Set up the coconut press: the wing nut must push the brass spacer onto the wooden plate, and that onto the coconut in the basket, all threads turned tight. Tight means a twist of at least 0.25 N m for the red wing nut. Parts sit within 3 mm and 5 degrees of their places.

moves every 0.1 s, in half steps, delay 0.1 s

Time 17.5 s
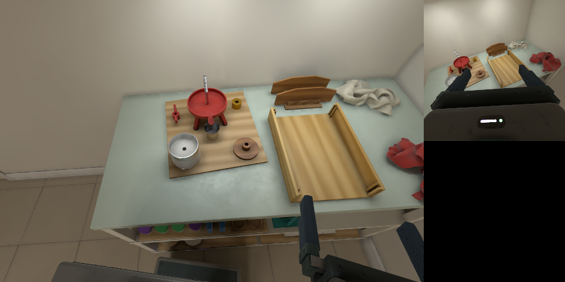C556 R544572268525536590596503472110e466491207

hold
B503500505
B508500515
B512500523
B510500521
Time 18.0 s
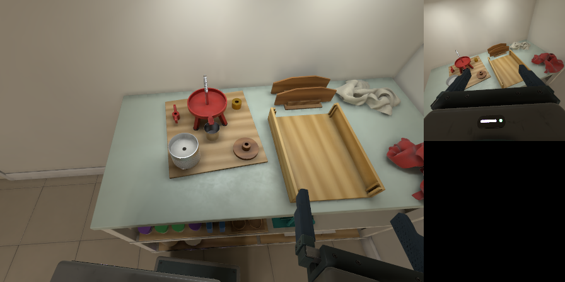C556 R543572273523536591597503475110e466491208

hold
hold
hold
hold
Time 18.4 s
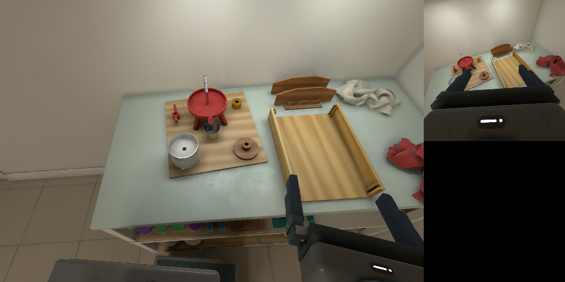C556 R541572277520536591597503477110e467491211

hold
hold
hold
R499504502498498499500
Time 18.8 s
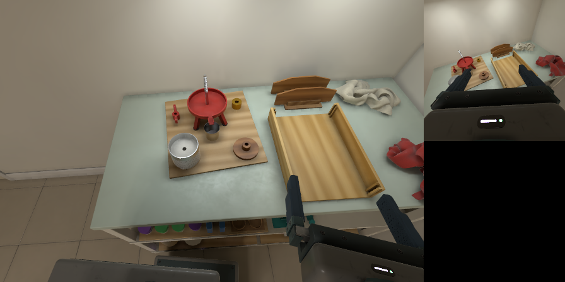C556 R542572277520536591597503477110e467491211

R497516503493496496500
R493532505482492493500
R489550504473486489500e512498520
R486566501464478484500e519496531
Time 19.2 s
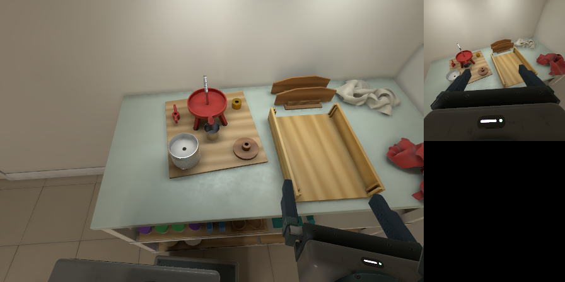C556 R541577277517543588598498482110e468490213

R484580500456472477500e521496543
R485590493449464471500e521496553
R485594483440456466500e521498563
R492594472435446463500
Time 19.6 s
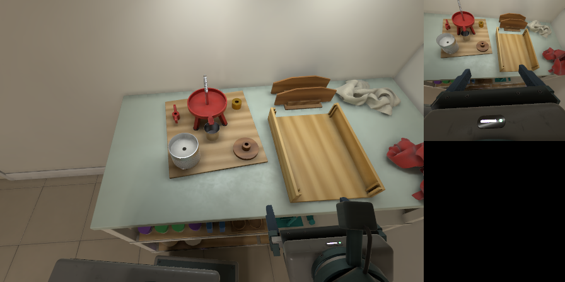C556 R537595276509570571597478510110e472490222

R500590462432436457500e514504584
R511580458428424452500e505510589
R527564457426414448500e494514599
R543544463423404445500e484520605
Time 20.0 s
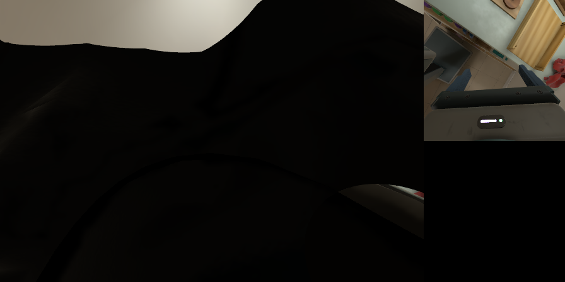C556 R538613268511595531566470569110e476490240

R559520478422394444500e471526608
R569498504423386445500e456534611
R571478537423378445500
R563464575422372444500
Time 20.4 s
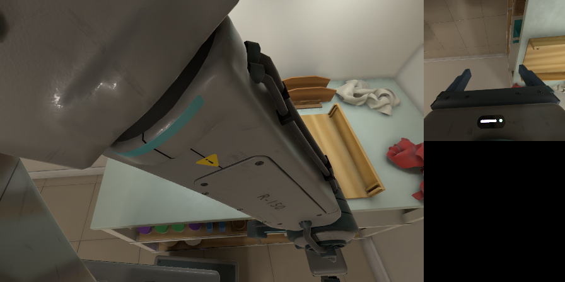C556 R551617266542591495485513598110e471496263

R545456612421368446500
R518456646422366447500
R484464668424366448500
R446476678425366449500e386576557
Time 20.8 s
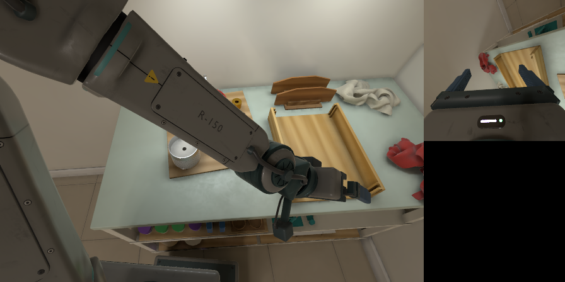C556 R559608293575565509435572522110e453507283

R407494677428368452500e383580542
R376512665431372454500e385582525
R355528640436376455500e387584511
R339544612440382459500e393582498
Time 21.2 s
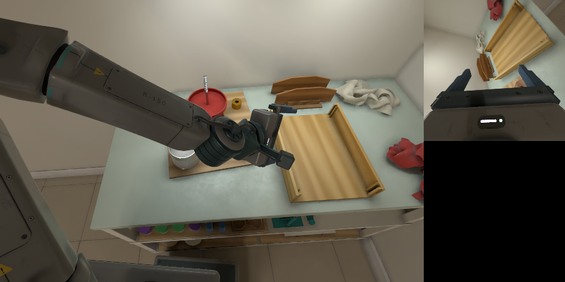C556 R537608330567555550489574433110e429524293

R335556579442390463500e402580487
R337562548447396467500e411576479
R349562521453406472500e422572472
R366560499456416477500e430566469
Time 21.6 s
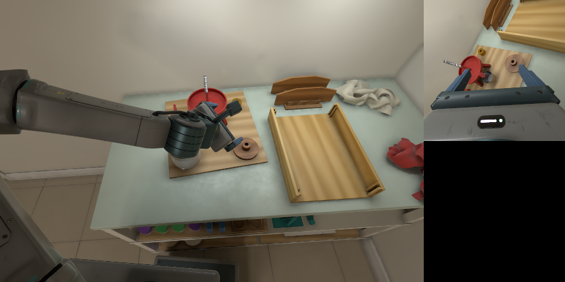C556 R502620346534568566565534432110e407541291

R385556483461426481500e443558469
R404548476466436485500e454550471
R423540471472448487500e463542472
R442532473476458491500e469534478
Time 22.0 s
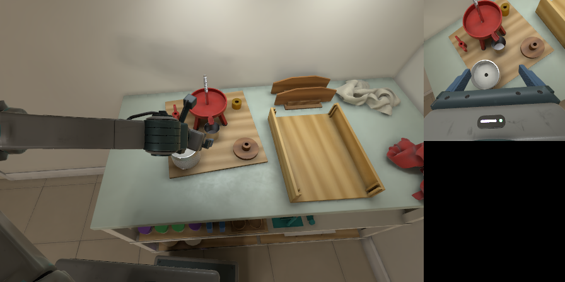C556 R478632342512582556595507469110e393555284

R458524476482470493500e483526483
R474516484488480496500e489514488
R488506490494490498500e492510494
Re498504499
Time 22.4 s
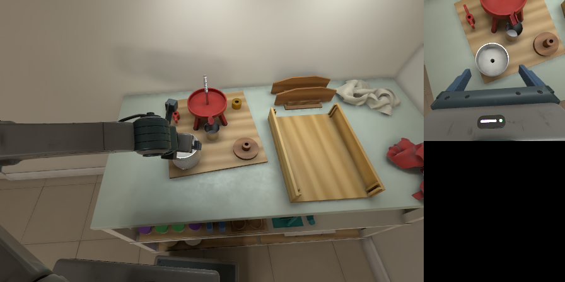C556 R469636338505588547599500489110e388561279

R500500500
hold
hold
R498518509
R499538517
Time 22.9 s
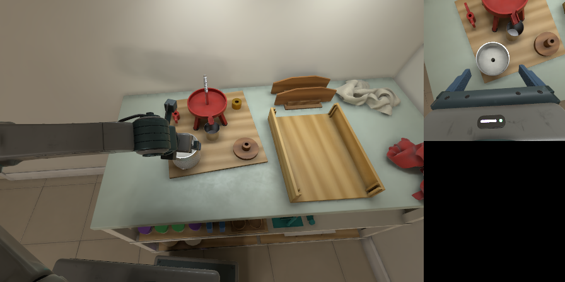C556 R469636338505588547599500490110e388561279

R500554526
R500560528e508550525
R500556528e504548521
R501546524e508538519
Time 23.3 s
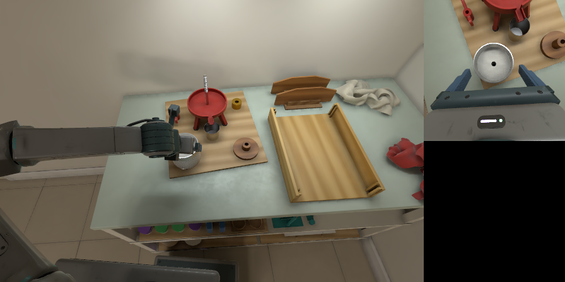C556 R469647343505588547599500490110e389569283

R503534518e504524514
R503524513e507522511
R499512507
hold
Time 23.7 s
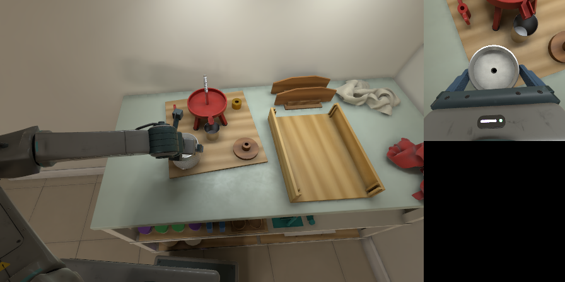C556 R469655347505588547599500490110e390576287

hold
hold
R500500500500500500460
R501500498500500500460
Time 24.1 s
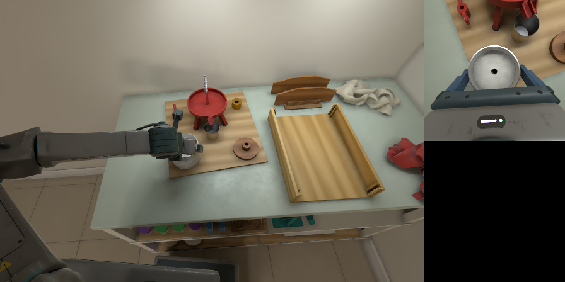C556 R469656348505588547599500490110e390576287

R501500498500500500460
R503500500500500500490
R502496501500500500490
R502474504500500500490
R502446507
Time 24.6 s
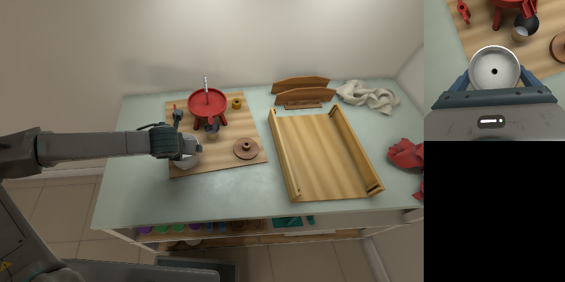C556 R469656347505588547599500490103e390576287

R506422515e508444496
R510406526e514438499
R514400537e519438502
R514402540e522444505
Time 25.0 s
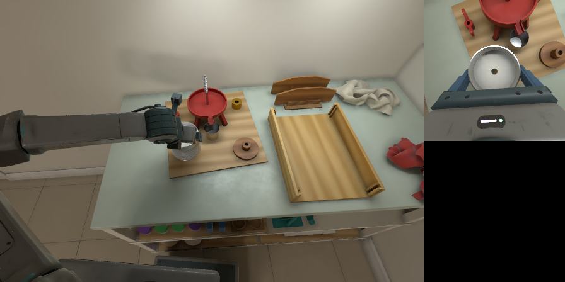C556 R470640351505588547599500490104e392565286

R514404543e525450507
R516406544e524458509
R519410549e530464517
R520416558e536466522
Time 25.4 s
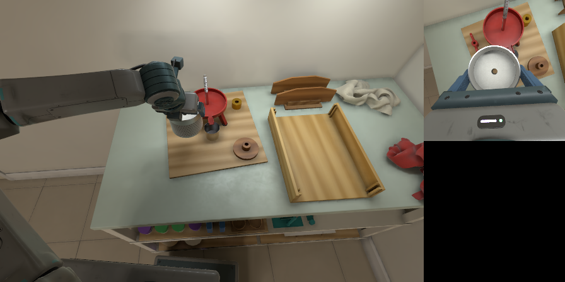C556 R474619360505588547599500490104e397554288

R525424567e544472531
R527434574e550484540
R530448584e555494547
R530462589e561504552
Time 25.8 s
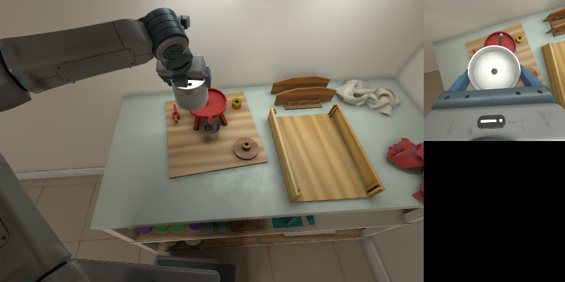C556 R479603374505588547599500490104e406548294

R533478589e562512553
R531490582e562516551
R522498562
R514500540
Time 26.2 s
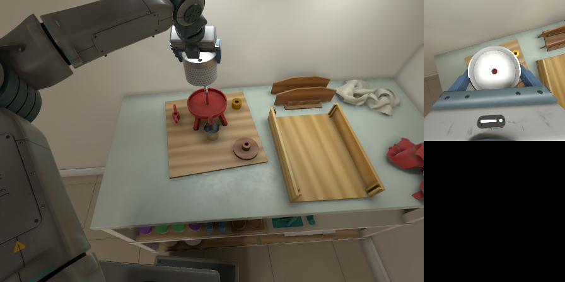C556 R487598393505588547599500490104e420550305

R505500519
hold
hold
hold
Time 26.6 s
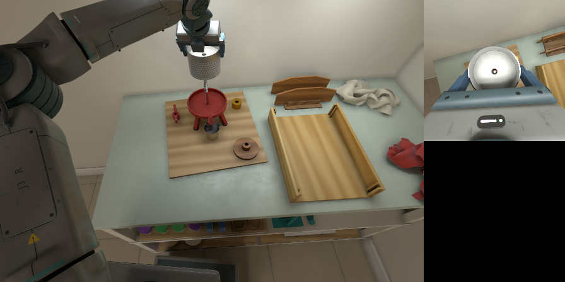C556 R489598399505588547599500490104e424552308

hold
R500512497
R498526496
R498534496
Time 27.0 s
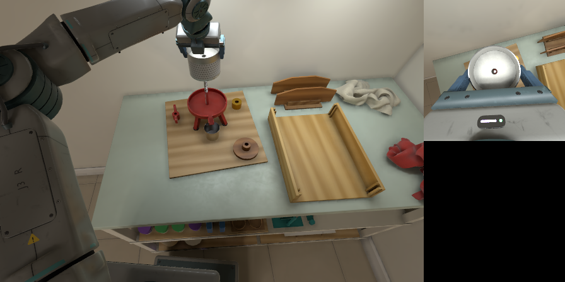C556 R488600398505588547599500490104e424552308

R500540497
R500558497
R501576498e494540511
R500586500e493550512
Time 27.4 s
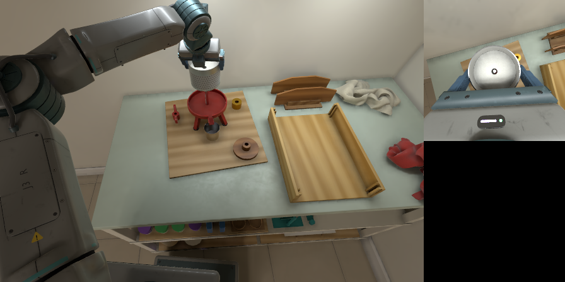C556 R488612398505588547599500490104e423556309

R501588498
R500584497
R500576497
R501558498
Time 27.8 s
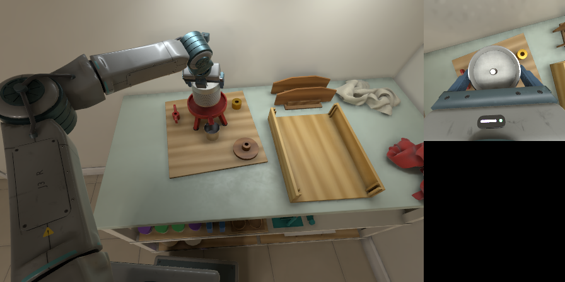C556 R488631398505588547599500490104e421566311

R501540498
R501518498
R498508499500500500510
R500506500
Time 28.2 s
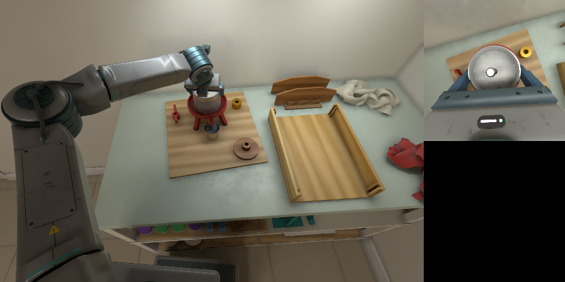C556 R488639398505588547599500490104e422570312

hold
hold
hold
hold
R499478489e492490494
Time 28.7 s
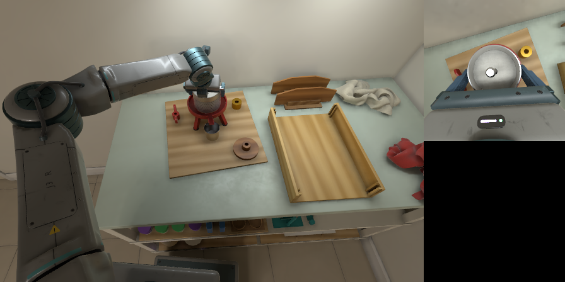C556 R488639398505588547599500490110e422571313

R499456473e483478486
R505450450500502500500e475468480
R514460432500504500500
R528488422500504500500
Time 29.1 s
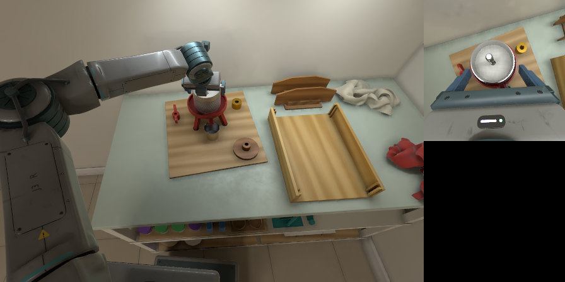C556 R489631390506588548599500489110e418566310

R541514418500504500460
R549530418500506500460e500504500
R552536421500506500460e505514507
R555538426500504500483e519514515
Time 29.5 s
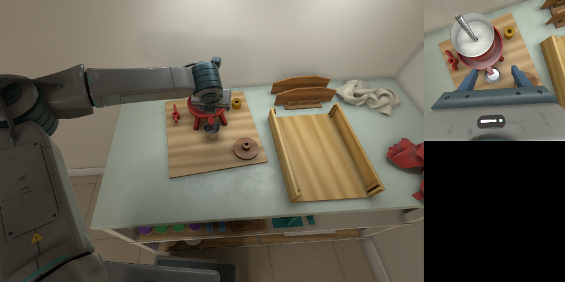C556 R498634372507587548599500485068e416563308

R560540430500504500500e531518522
R564544434500506500500e535524526
R565544439500506500500e541526529
R563542445500506500500e544528528
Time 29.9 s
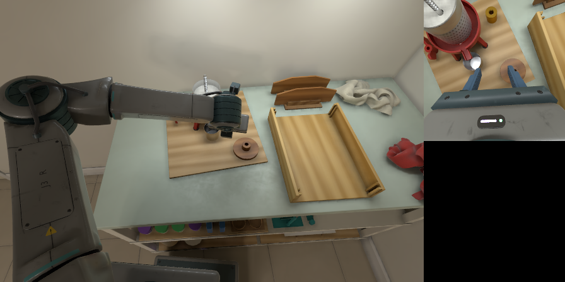C556 R511643357509587548598500481060e422567312

R559540453e550528528
R543530466500502500500e538522520
R528518479500502500500e524514512
R513508490
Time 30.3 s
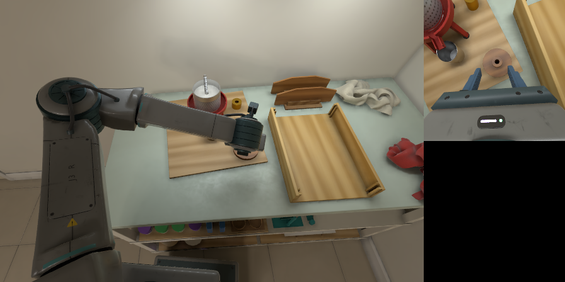C556 R522651348510587548598500479060e432573317

hold
R500500500
hold
hold
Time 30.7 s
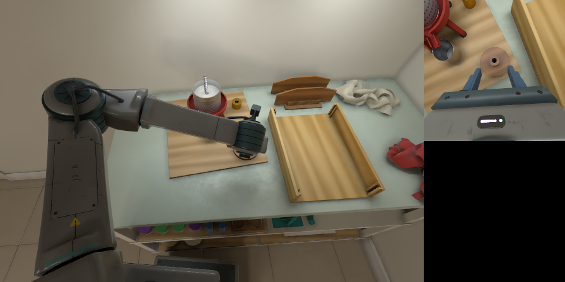C556 R523652347510587548598500478060e433574318

hold
R504520511
R505542522
R507552529
R507550529e508538506
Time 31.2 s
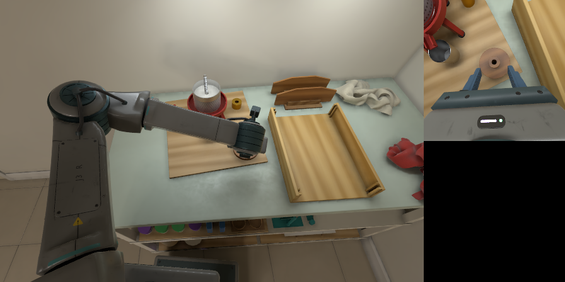C556 R523656350510587548598500479060e434576319

R505542522
R505530517
R502514507
hold
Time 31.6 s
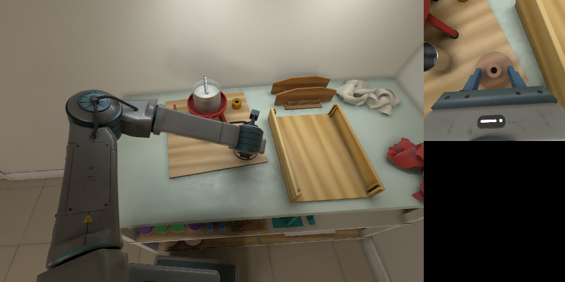C556 R525665355510587548598500478060e437583320

hold
hold
R500500500501500498460
R500500500501500498460
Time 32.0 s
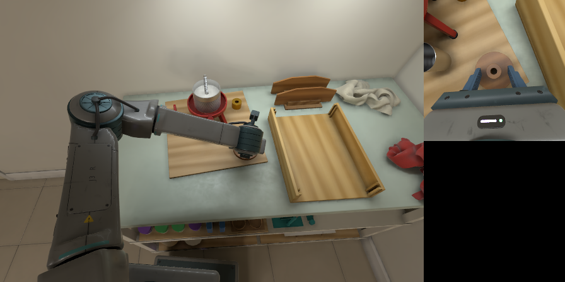C556 R525666355511587548598500478060e437583320

R500500500500500500460
R500500500500500500469
R499494502
R497472503
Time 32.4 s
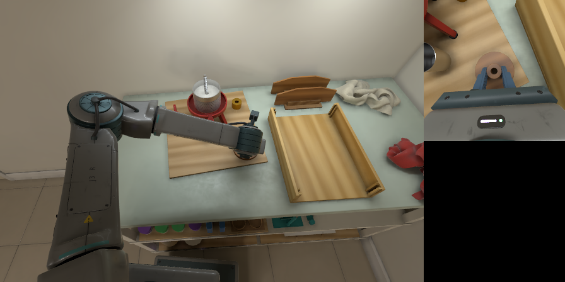C556 R525666355511587548598500478031e437583320

R495446506
R487424515e482452490
R481408523e476444485
R474404528e474440481
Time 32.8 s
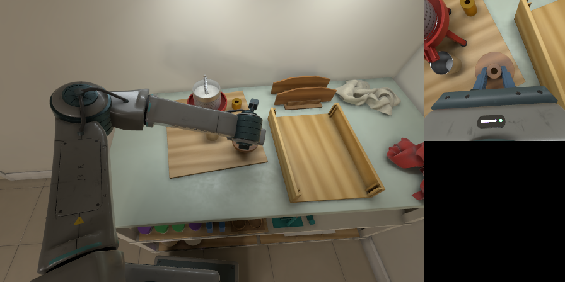C556 R523653358511587548598500478031e434576319

R471404533e472438477
R469406534e475444477
R468406536e478450477
R465410543e478456477
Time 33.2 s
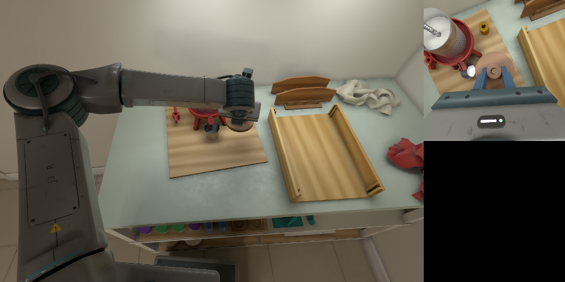C556 R517632365511587548598499478031e428563314

R460416550e479464478
R453426555e478474479
R445438561e478486482
R440450570e482496488
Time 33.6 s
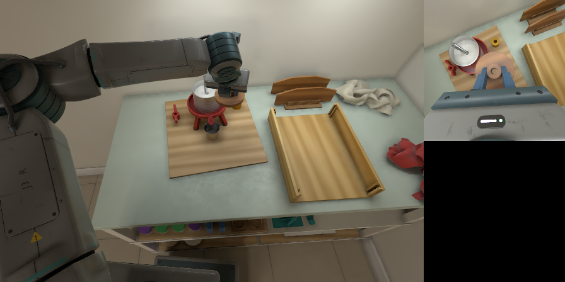C556 R507614376511587548598499478031e423555309

R438464573
R438480573
R440492567502500501500
R455498551
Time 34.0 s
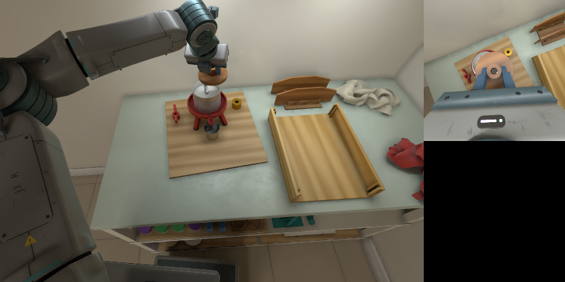C556 R494608392511587548598499478031e420555307

R472502534
R487502515
hold
hold
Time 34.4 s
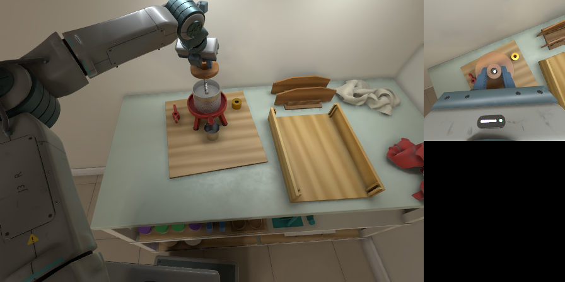C556 R488608398511587548598500478031e420557308

hold
R500512500
R501526498e496520505
R501534498
R500536500
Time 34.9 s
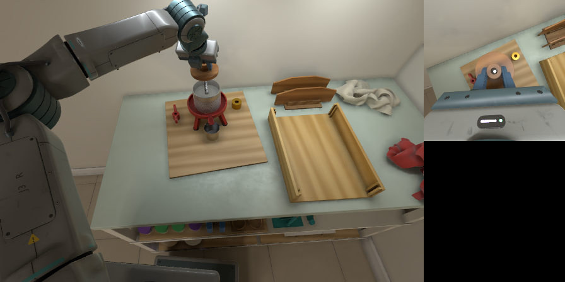C556 R488611398511587548598500478031e419559308

R498550499
R501562498
R500568500
R501564498e498534506
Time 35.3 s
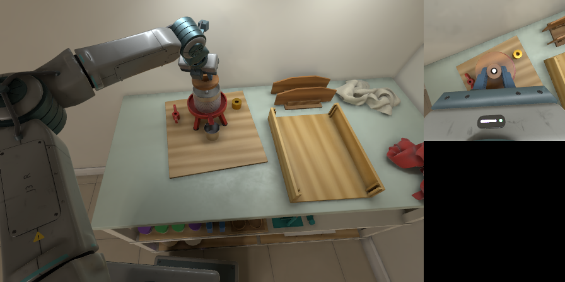C556 R488622398511587548598500478031e418564309

R501550498e496534505
R500534500e497524503
R500518500e500506500
R500508500500500500517e500502500
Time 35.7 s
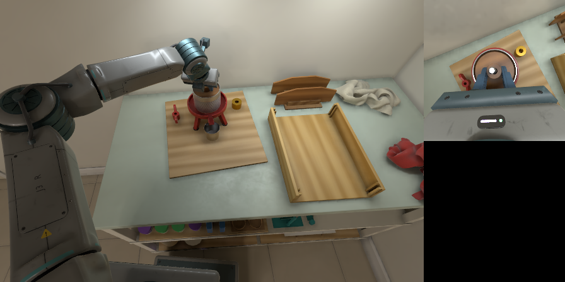C556 R488633398511587548598500478031e418571311

hold
hold
hold
hold
hold
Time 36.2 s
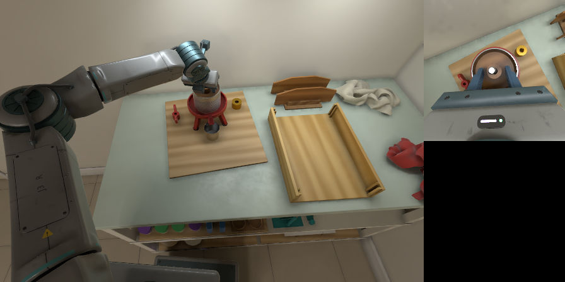C556 R488634398511587548598500478048e418571311

R497478487
R497456475500498500500
R509448464500486500500
R528458463500474500516
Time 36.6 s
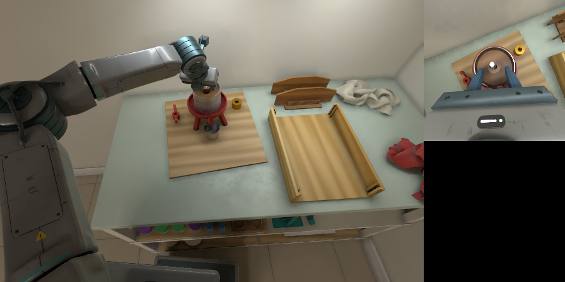C556 R488628394510587549598500480048e417568309

R554482472502468501500e542478519
R570504480502466501500
R578520486502466501500
R577524491503464500500
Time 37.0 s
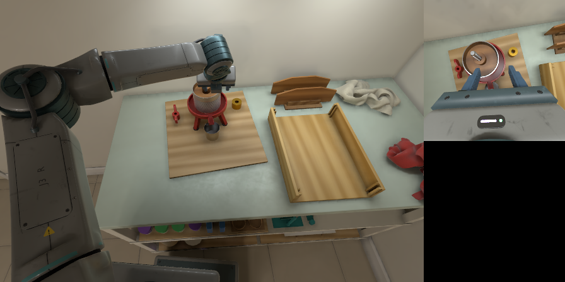C556 R500625388498586550600500504064e425562312

R574530498503464500500
R569540507502466501500e597530536
R560548518502466501500e600542532
R548554529502464501500e596546524
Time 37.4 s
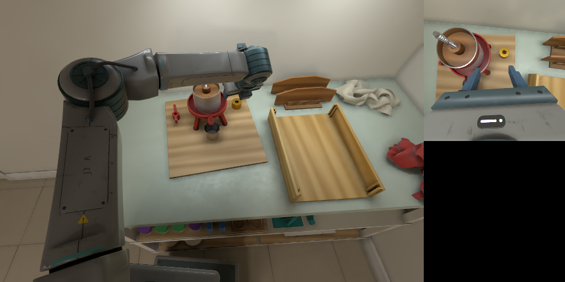C556 R516633389484586549595500530064e446565320

R535558539503464503500e594552517
R527560546503466503500
R518560548503468500500
R510554544503472500500
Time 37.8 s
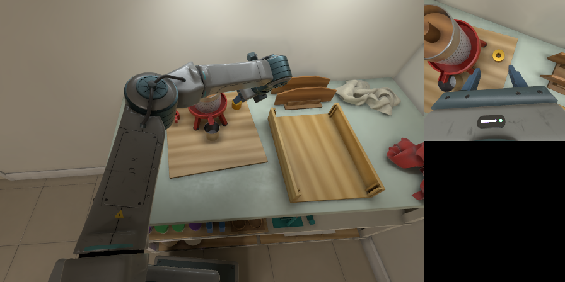C556 R524646397471585544584500555064e467576324

R503540534502478501500
R502524523502486501500
R500510513
hold
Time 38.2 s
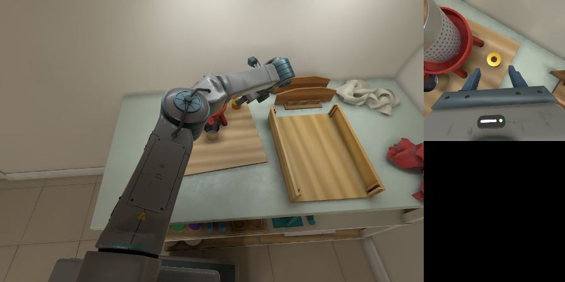C556 R525653404464584540575500567064e482585323

hold
hold
R490520510
R479540519
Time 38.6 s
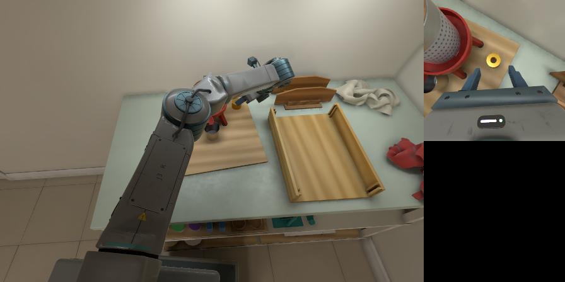C556 R524654404464584541575500566064e482586323

R475552524
R477548525
R482540519
R487528513
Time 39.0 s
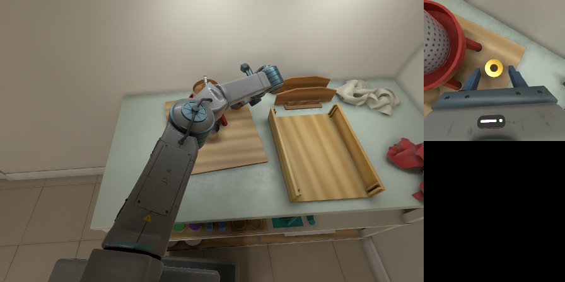C556 R519664409464584540575500566064e484592322

R494514508
hold
hold
hold
hold
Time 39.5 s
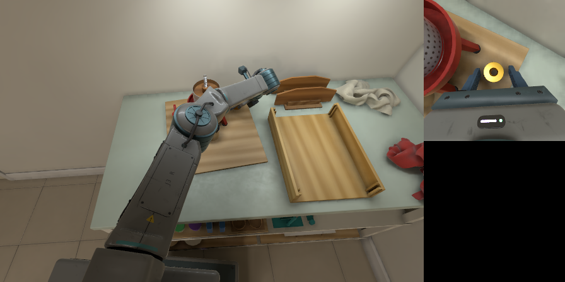C556 R518667411464584540575500566064e485595321

hold
R500500500500500500460
R500500500500500500460
R500500500500500500460
R500500500500500500490
